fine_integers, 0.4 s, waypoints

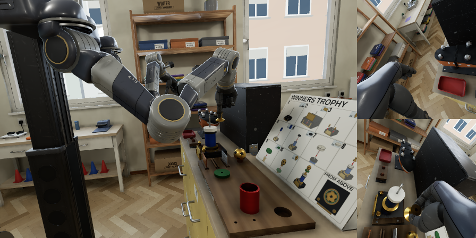R 527 -4 207, -10 10 -99, 45 89 5, 5, tips 15 32 124, 16 58 125, 7 45 63, -10 42 56, -22 41 51. L 375 429 260, 0 0 -100, -72 -69 0, 96, tips 15 12 123, 21 -106 124, 4 -106 125, -13 -107 122, -28 -104 102. Base. Camera 287 -770 361, 9 98 -20, 99 -11 -7
52657,-406,20701,-6981,-29346,-1192,487,1499,3173,12412,1576,5836,12520,683,4482,6320,-1012,4156,5635,-2160,4110,5112,37492,42917,26038,28866,-12299,-23,9600,1504,1198,12309,2111,-10566,12423,401,-10620,12530,-1254,-10690,12154,-2814,-10437,10222,0,0,0

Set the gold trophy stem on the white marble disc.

50502,6799,23448,-4792,-29679,-1100,0,1657,4475,12047,1755,4563,12073,673,4381,6427,-1021,4266,5577,-2156,4206,5120,37454,42885,26091,28845,-12331,-11,9600,1501,1198,12309,2112,-10566,12423,401,-10620,12530,-1257,-10690,12154,-2817,-10436,10223,-55,-39,-1
